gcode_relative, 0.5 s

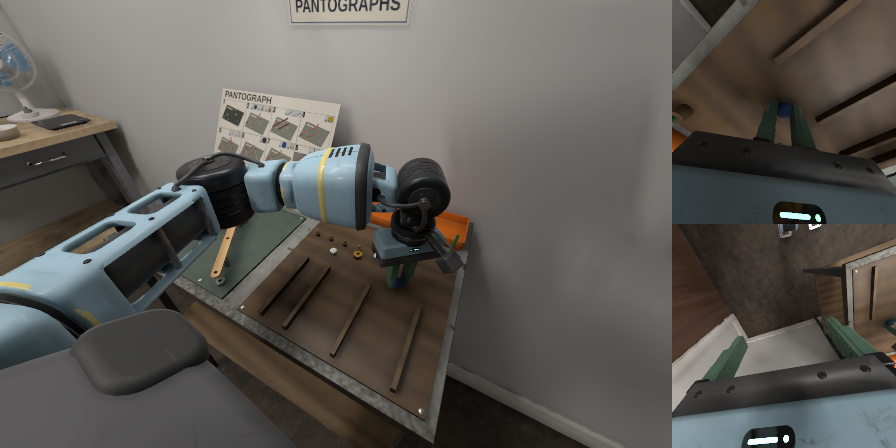R 384 -198 228, 0 0 -100, 0 100 0, 110. L 535 122 22, -1 0 -100, -73 68 1, 19. Base. Head 34 39. Camera 210 48 415, 64 44 -63, 56 -83 0

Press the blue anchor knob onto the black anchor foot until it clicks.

T2 G91 G1 X-22.6 Y63.3 Z48.8 A-0.1 B-0.3 C5.9 S0.4
